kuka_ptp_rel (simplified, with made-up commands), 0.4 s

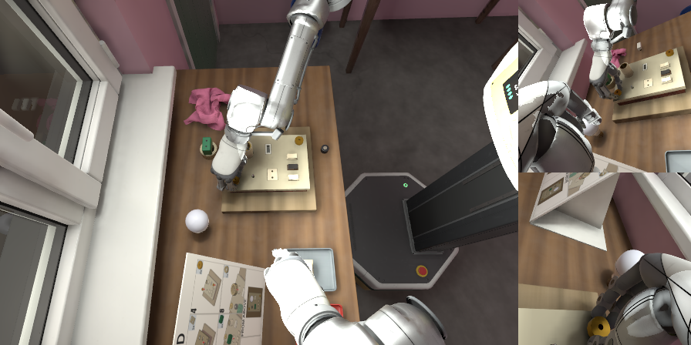R joints 63 36 -82 92 56 -38 20, 665 -8 85, 1 -1 -100, 53 85 -1, 16, tips 16 35 134, 26 68 136, 6 66 135, -11 45 61. L joints 28 66 -18 130 83 -74 -4, 531 268 288, 0 1 -100, -51 86 1, 73, tips 9 10 133, 16 -111 135, 7 -47 80, -11 -43 71. Torso joints 800. Base. Camera 578 290 871, 2 -37 -93, -100 0 -3

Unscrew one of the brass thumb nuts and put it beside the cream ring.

R: PTP_REL {A1 3.06, A2 -5.92, A3 7.92, A4 -16.39, A5 41.29, A6 -14.57, A7 -65.38}
R: GRIP(1.0)
R: SET_thumb({thumb_x -1.0, thumb_y 0.2, thumb_z -0.6})
R: SET_ring({ring_x 0.0, ring_y 1.0, ring_z -0.8})
L: PTP_REL {A1 0.16, A2 -0.11, A3 -0.17, A4 0.01, A5 -0.14, A6 -0.08, A7 0.14}
L: GRIP(72.5)
